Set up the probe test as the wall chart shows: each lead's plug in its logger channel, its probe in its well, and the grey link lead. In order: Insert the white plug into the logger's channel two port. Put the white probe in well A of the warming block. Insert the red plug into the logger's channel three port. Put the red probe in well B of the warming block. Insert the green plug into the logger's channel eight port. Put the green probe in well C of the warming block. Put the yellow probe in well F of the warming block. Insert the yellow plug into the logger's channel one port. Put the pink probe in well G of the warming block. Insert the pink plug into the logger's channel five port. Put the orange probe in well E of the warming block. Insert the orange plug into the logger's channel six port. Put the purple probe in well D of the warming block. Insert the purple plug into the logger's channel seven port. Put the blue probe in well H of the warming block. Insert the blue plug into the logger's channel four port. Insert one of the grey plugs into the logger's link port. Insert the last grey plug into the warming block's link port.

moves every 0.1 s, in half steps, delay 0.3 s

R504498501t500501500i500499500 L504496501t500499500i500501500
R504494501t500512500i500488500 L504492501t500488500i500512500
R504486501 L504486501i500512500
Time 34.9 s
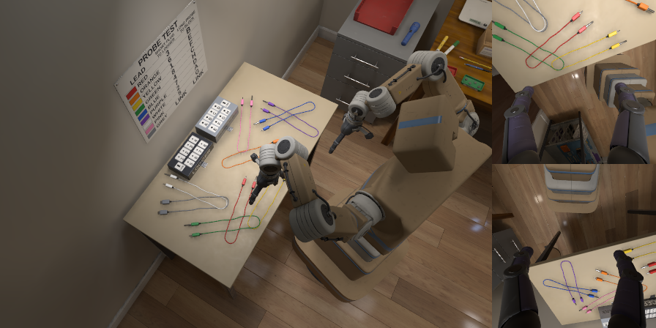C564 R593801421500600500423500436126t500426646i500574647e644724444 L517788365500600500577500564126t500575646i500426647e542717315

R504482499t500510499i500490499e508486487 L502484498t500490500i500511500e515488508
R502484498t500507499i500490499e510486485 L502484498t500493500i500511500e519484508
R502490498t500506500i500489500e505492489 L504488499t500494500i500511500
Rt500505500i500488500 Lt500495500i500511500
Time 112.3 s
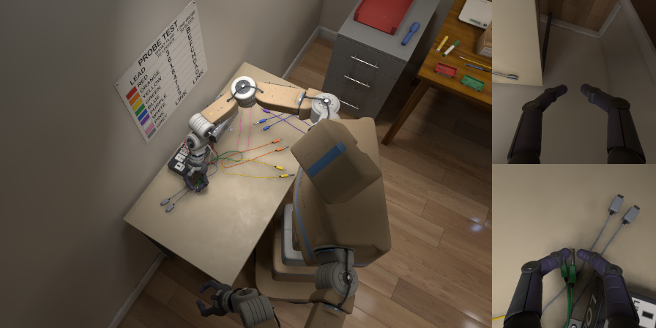C564 R444842387487587452404500526009t500486645i500512646e498763450 L461807279434573515479501402020t500518646i500482647e530746220

Ri500502501
hold
hold
Rt500504500i500496500
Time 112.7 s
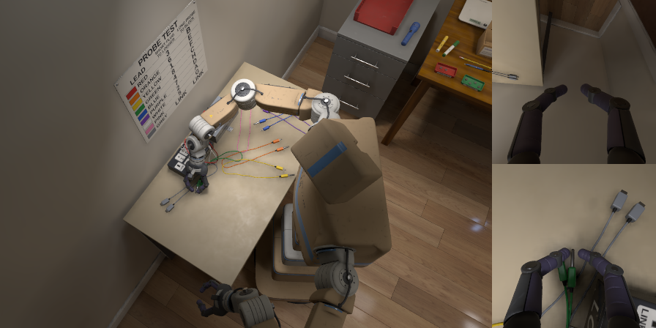C564 R444844386487586452404500526012t500486646i500514646e498765449 L461807279434573515479501402020t500518646i500482647e530746220

hold
R504502502t500505500i500495500
Rt500504500i500495500
Rt500504500
Rt500504500i500495500
Rt500505500
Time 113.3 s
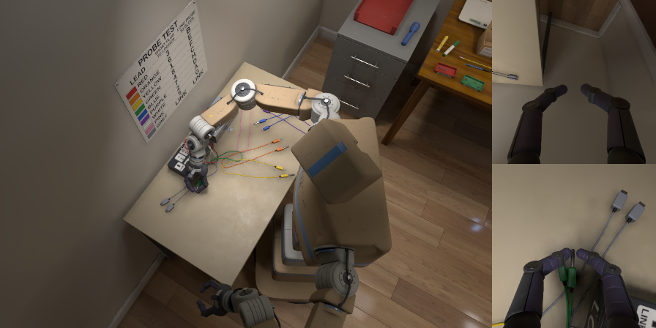C564 R444844386487586451404500526005t500489646i500511646e498765449 L461807279434573515479501402020t500518646i500482647e530746220

Rt500505497i500492496
Rt500504497
Rt500506497i500491496
Ri500493498
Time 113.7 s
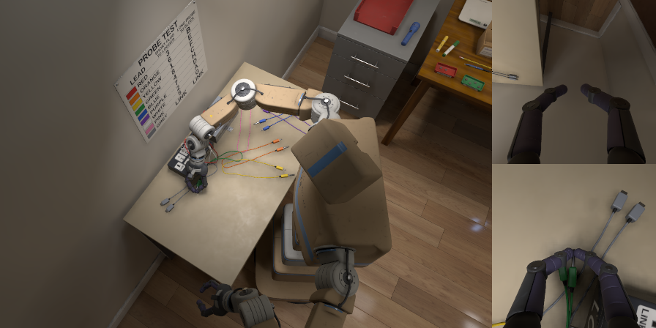C564 R444844386487586451404500526000t500492646i500507647e498765449 L461807279434573515479501402020t500518646i500482647e530746220

hold
Rt500505499
R504502502
R508500499
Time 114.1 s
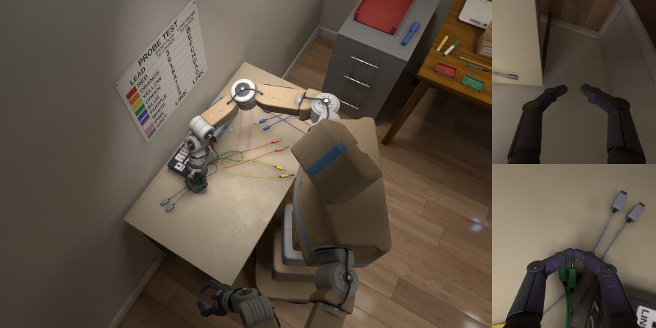C564 R444844386487586451404500526000t500494645i500505645e498765449 L461807279434573515479501402020t500518646i500482647e530746220

R513498496
R522498487
R529498479i500492496
R534498474
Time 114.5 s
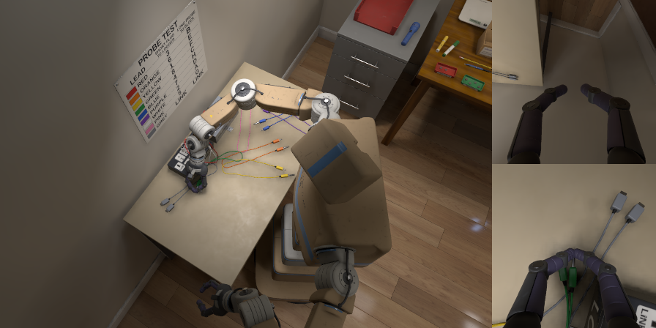C564 R444844386487586452404500527000t500495645i500505646e498765449 L461807279434573515479501402020t500518646i500482647e530746220

R534500474i500490496
R529498476t500506497i500489495
R523498481t500507496i500487494
R516498486t500508496i500486494
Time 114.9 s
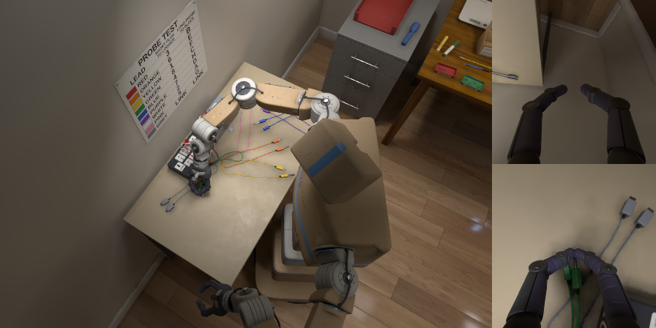C564 R449844382486587452404500527000t500494646i500506647e499766450 L461807279434573515479501402020t500518646i500482647e530746220

R511498491t500509496i500485493
R508496497t500510495i500484492
Rt500511495i500483491
Rt500509496i500485493
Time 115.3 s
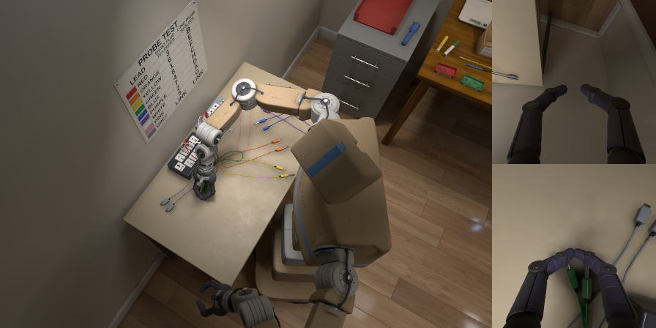C564 R453844378487587452404500527000t500494646i500506646e499767450 L461807279434573515479501402020t500518646i500482647e530746220

Rt500502499i500496498
Rt500501499
R502488502t500498499i500500499
R501476504498498500500t500491500i500508500
R505470523488492502500t500486500i500515500e514488536
